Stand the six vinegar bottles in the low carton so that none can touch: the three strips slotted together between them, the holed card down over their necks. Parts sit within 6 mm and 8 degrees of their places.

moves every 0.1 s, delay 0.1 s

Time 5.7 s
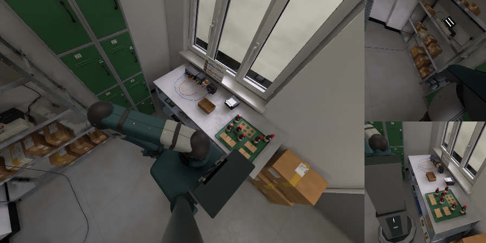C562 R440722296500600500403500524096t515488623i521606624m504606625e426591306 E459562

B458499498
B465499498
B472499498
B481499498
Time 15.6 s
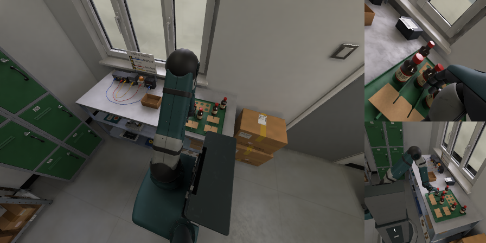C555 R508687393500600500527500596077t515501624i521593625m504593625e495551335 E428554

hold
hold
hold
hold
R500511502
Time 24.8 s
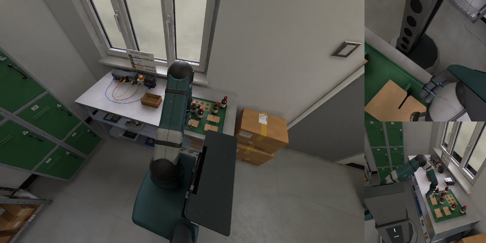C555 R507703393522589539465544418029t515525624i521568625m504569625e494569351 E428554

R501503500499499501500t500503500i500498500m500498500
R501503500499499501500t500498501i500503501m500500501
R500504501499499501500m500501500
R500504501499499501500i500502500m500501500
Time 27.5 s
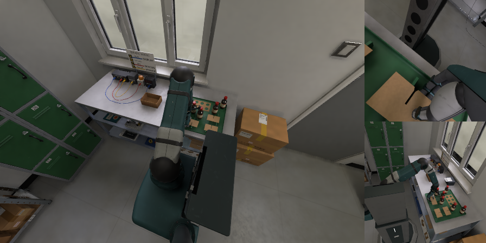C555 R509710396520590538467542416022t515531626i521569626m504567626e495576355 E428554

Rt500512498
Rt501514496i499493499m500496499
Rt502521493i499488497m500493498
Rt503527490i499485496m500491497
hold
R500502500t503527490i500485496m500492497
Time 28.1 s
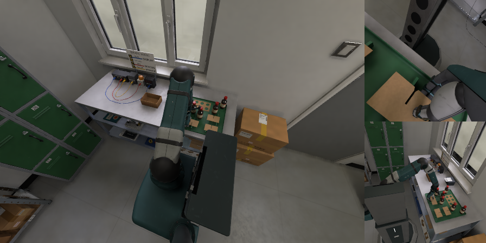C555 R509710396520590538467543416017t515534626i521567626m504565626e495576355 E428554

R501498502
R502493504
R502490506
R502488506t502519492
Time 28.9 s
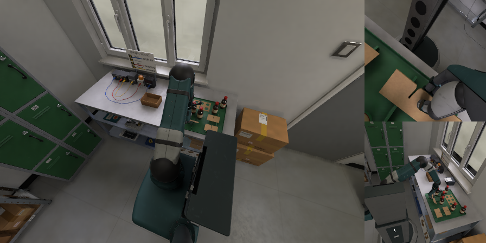C555 R510701399520591537467542415000t515547622i522560624m504561624e495572353 E428554

R496470490500502499500
R493469486501505498500
R491476487504516496500
R490484492507527493500
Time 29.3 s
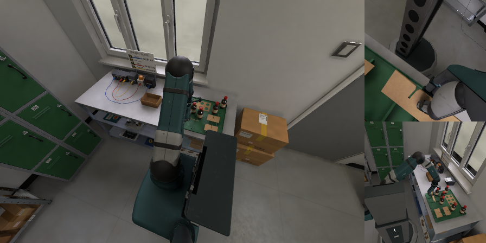C555 R508688395524590537462544419000t515547622i521560624m505560624e493562346 E428554

R490492496509534493500
R491497498509537494500
R492499499510537496500
R493499500510537498500
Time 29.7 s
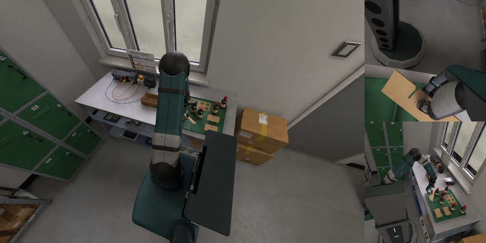C555 R505685393549582530433557452000t515547622i521560624m505560623e489556341 E428554

R493499500510537499500
R493498500510537501500
R494498501511537502500
R494498501511537503500
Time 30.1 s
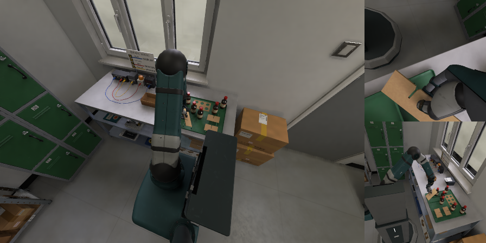C555 R502684392561579511421561502000t515547622i521560624m505560623e487553339 E428554

R494498501511537505500
R494498500511536506500
R495498499511536507500
R496497500511536509500
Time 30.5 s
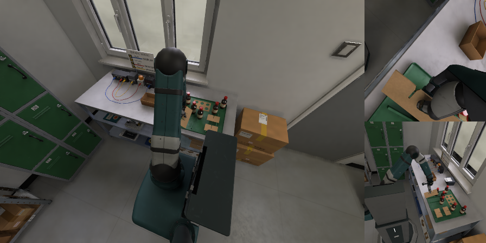C555 R500684391555583492432551552000t515547622i521560624m505560623e487551336 E428554

R496497500511536510500
R496498499511535511500
R496497499511535512500
R497497498511534513500
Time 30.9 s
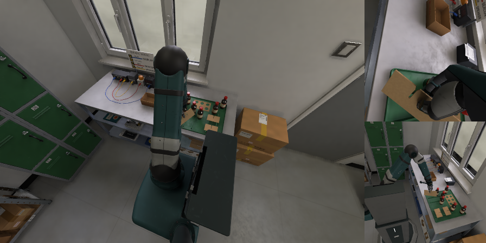C555 R497683391531593481468529591000t515546622i521560624m505560623e488548333 E428554

R498498498511531513500
R498499498510527512500
R499499498508520509500
R499499498505513506500
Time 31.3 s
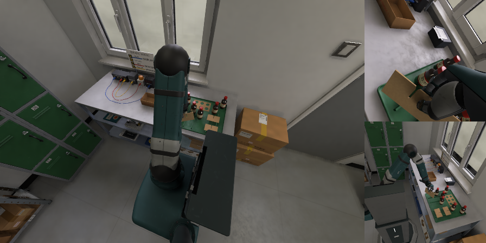C555 R496682390509599487501513599000t515546622i521560624m505560623e488547331 E428554

R500500499502506503500
R500500500501502501500t501509497
R500500500
hold
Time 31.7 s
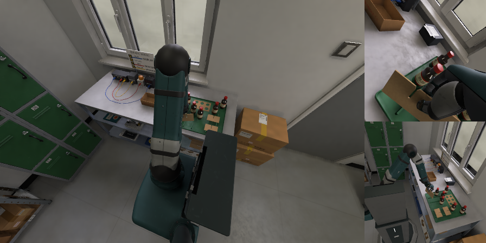C555 R495682390504599490509510599000t515546623i521559624m505560623e489547330 E428554

hold
B505500500
B514500500
B525500500
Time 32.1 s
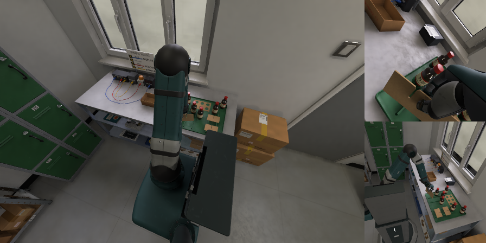C555 R495682390504599490508510599000t515546623i521559624m505560623e489547330 E428554

B535500500
B544500500
B552500500
B558500500
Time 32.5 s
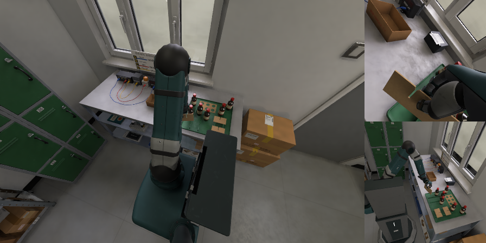C555 R495682390504599490508510599000t515546623i521559624m505560623e491547330 E428554

B563500500
B567500500
B569500500
B569500500
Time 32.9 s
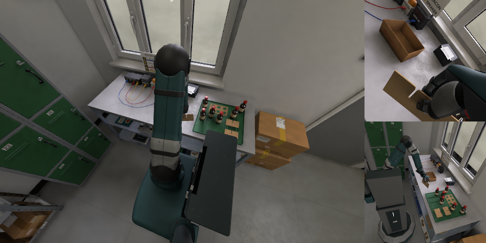C555 R495682390504599489508510599000t515546623i521559624m505560623e492547329 E428554

B568500501
B566500501
B561500500
B555500500
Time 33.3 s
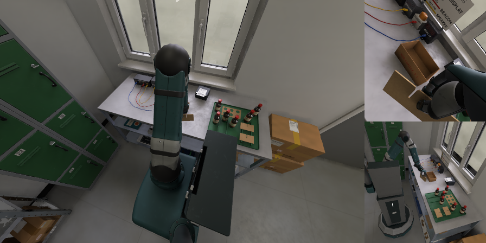C555 R496682390504599489508510599000t515546623i521559624m505560623e489547330 E428554

B547500500
B539500500
B529500500
B520500500
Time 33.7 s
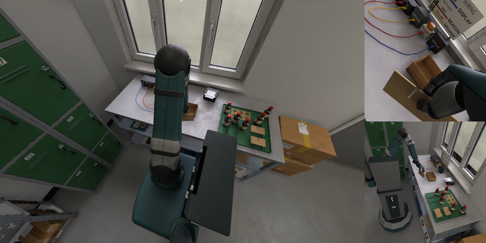C555 R496682390504599489508510599000t515546623i521559624m505560623e491547330 E428554

B509500500
hold
hold
hold
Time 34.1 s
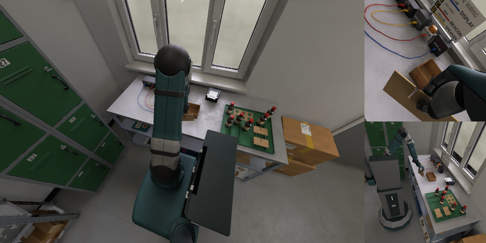C555 R495682390504599489508510599000t515546623i521559624m505560623e488547331 E428554

hold
R504499509502501500500
R509498520504503500500
R513497533506505501500
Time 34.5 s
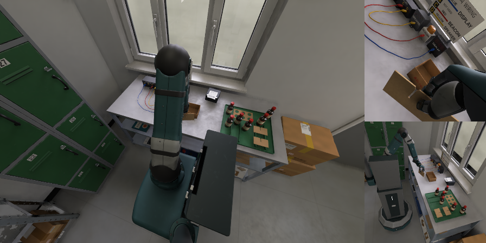C555 R497682394504600492510508599000t515546623i521559624m505560623e489548332 E428554

R517495545508506501500
R522494553509507501500
R524494557510507501500
R522497555511506501500
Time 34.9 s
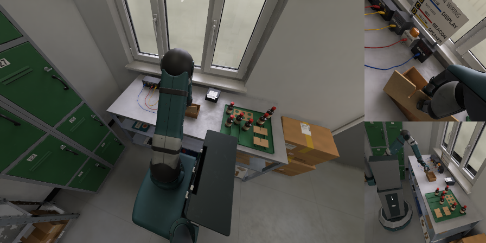C555 R504680413502600502518498598000t515546623i521559624m505560623e492552337 E428554

R519500546510505501500
R512508529t500509496i500491497m499495498
R506514512503501500500
R502512503
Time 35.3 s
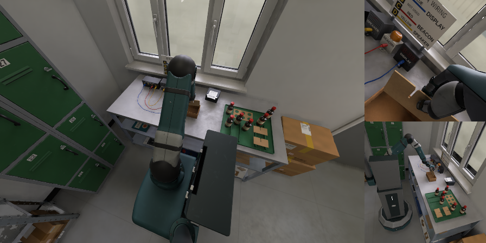C555 R510682429501599512524488596000t515546623i521559624m504559623e495560344 E428554

hold
R500500500501500500500
hold
hold
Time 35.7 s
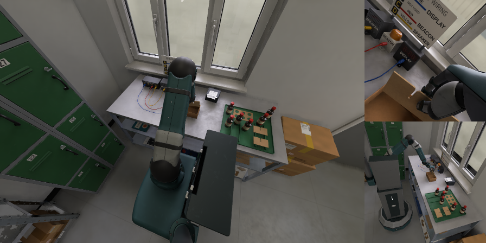C555 R511684430501599513524487596000t515545623i522558624m503559623e495563346 E428554

R500506500497501501500
R500512501494501502500
R500512502495501502500
R499509501
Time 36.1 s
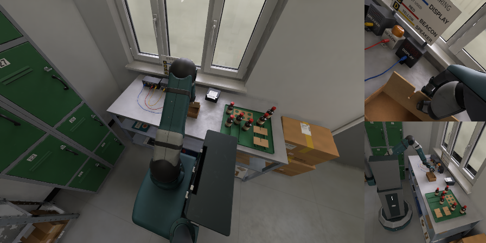C555 R510687430499600508525492596000t515545623i522558624m503559623e496564347 E428554

R497505500
R496502501500499500500
R498502501500501501500
R501504500501504503500
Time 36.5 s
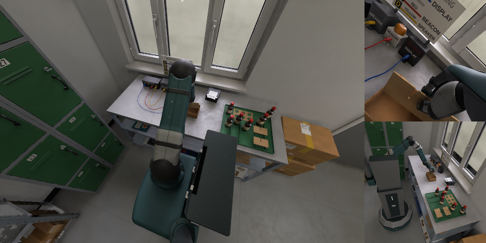C555 R509689430499600507525494597000t515545623i522558624m503559623e496566349 E428554

R502505499502505504500
R502505499501505504500
R502504500501504503500
R502503500
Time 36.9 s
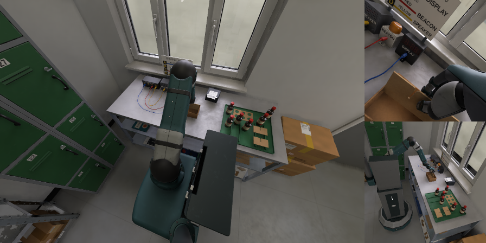C555 R510691430494599509533493594000t515545623i522558624m503559623e496568350 E428554

R501502499500501501500
hold
hold
hold
R501505500
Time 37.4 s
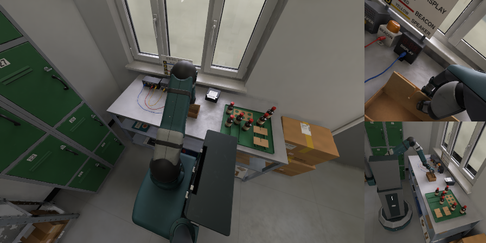C555 R510692430493599509534494594000t515545623i522558624m503559623e497568350 E428554

R501510500
R500514500
R500515500
R500516500
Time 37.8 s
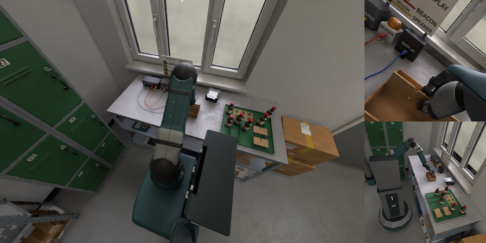C555 R510696430493599509534494594000t515545623i522558624m503559623e497571351 E428554

R500515500
R500513500
R500510500
R500508499
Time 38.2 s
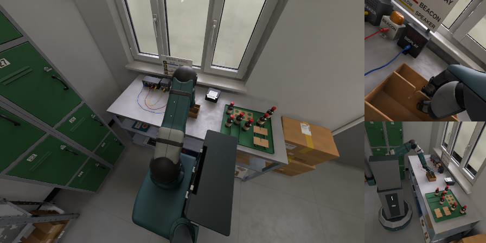C555 R510702430493599509534494594000t515545623i522558624m503559623e498575354 E428554

R500505500501500500500
R500502500
hold
hold
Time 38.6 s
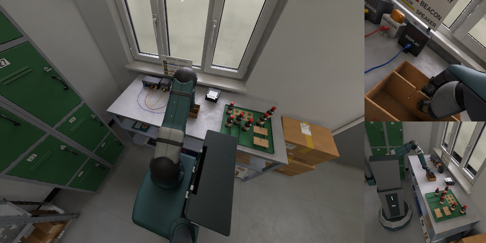C555 R510704430493599510534493594000t515545623i522558624m503559623e498577355 E428554

Rt500505498i500496498m500498499
Rt499500500i500499500m500499500
Rt500498500i500502500m500502500
Rt500496500i500504500m500504500
Rt500487500i500509500m500508500
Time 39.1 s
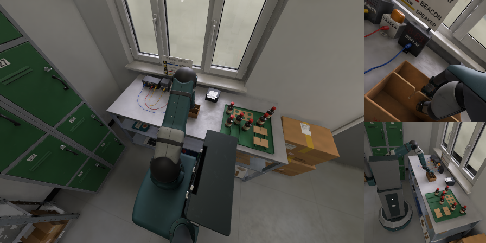C555 R510704430493599510534493594001t514543623i522559624m503560624e498577355 E428554

Rt500486501i500508501m500507501
Ri499503501m501502501
Ri499498501m501499501
R500496500i500498501
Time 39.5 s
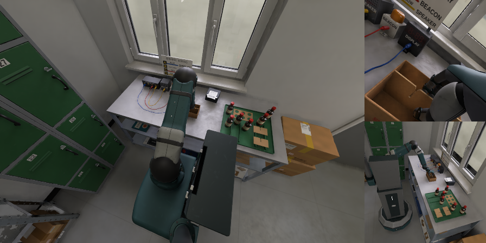C555 R510704430493599510534493594022t514530624i522568625m504567624e498577355 E428554

R500490500
R500483499t501499500
R500479499
R499475498
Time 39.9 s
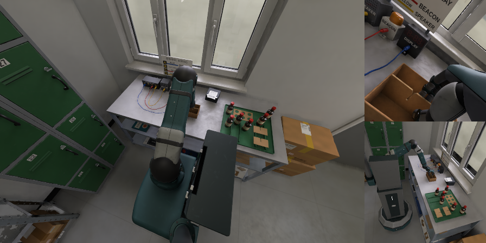C555 R510700430493599510534493594022t515529624i521566626m504566625e498574354 E428554

R498471495
R498472493
R498478494
R499487497
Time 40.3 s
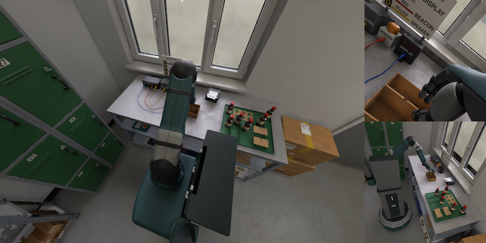C555 R510689428493599510534493594023t515528624i522566626m504566625e496565348 E428554

R499494499
hold
hold
hold
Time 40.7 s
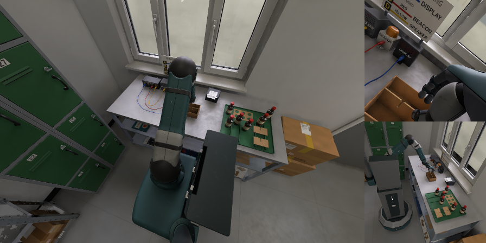C555 R509685427493599510534493594023t515528624i522566626m504566625e496562346 E428554

Rt500499501i500502501
Rt500490502i499512502m500493496
Rt500476502i497526501m501482478
Rt500469500i495530499m501480462
Rt500471497i497525497m500487462
Rt500482496i496516496m501497477
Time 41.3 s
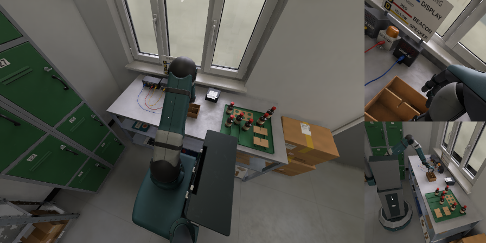C555 R509685427493599510534493594048t515506627i520590628m505548602e496562346 E428554

Rm501499491
Rt500496499m501500494
hold
Rm500500497
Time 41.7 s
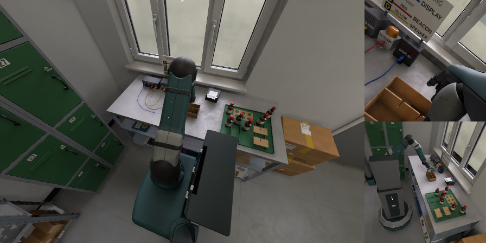C555 R509685427493599510534493594072t515488623i516606624m506544576e496562346 E428554

R500496496t500517502i499489502
R500489490t500512502i499488502
R501481481499504503500t500513501i500487501
R501475473498510508500t500509500i500489500
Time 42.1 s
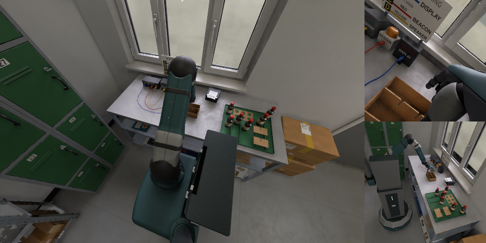C555 R509683425493599510534493594056t515499625i515596626m506544575e495560344 E428554

R502479470496517513500t500509499i500490499
R503490472494525519500t500509499i500490499
R504499476493530522500t500509500i500488500
R504502478493532521500t500511500i500488500
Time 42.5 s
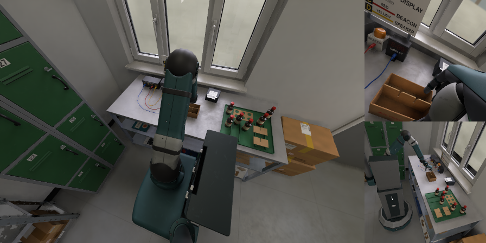C555 R510675414477597509556506583038t515510624i515583625m506543575e495551335 E428554

R503503478493532520500t500510500i500488500
R503503477492533519500t500509500i500495500
R503503477492533518500t500509500i500496500
R503503477492534516500t500503500i500496500
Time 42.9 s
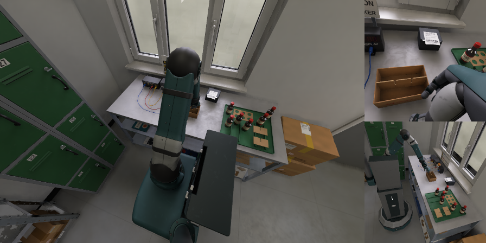C555 R510676405454588516582534547020t515522624i515569625m506543575e496549332 E428554

R502503477491534515500t500504500
R501503477491535514500t500504499i500495499m500500499
R501503477491535512500t500501500i499500500m500500499
R500503476490536511500t500506499i500495499m500500499
